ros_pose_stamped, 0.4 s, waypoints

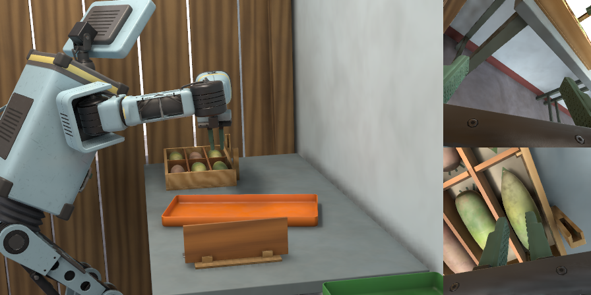R 516 -180 111, 9 6 -99, 81 -59 4, 21. L 199 264 -6, 77 -58 -27, -36 -74 56, 110. Base. Camera -596 -2115 585, 49 84 -21, 86 -51 -5
right_pose: {position: {x: 0.5157, y: -0.1802, z: 0.1111}, orientation: {x: -0.890, y: -0.452, z: -0.053, w: 0.006}}
right_gripper: {position: 0.0213}
left_pose: {position: {x: 0.1994, y: 0.2642, z: -0.0060}, orientation: {x: 0.797, y: -0.011, z: 0.487, w: 0.357}}
left_gripper: {position: 0.1100}
base: {forward: 0.0000, left: 0.0000, turn_left: 0.000}

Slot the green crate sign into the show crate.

right_pose: {position: {x: 0.4477, y: -0.3130, z: 0.1198}, orientation: {x: -0.938, y: -0.328, z: -0.103, w: -0.041}}
right_gripper: {position: 0.0216}
left_pose: {position: {x: 0.1994, y: 0.2643, z: -0.0063}, orientation: {x: 0.797, y: -0.011, z: 0.487, w: 0.357}}
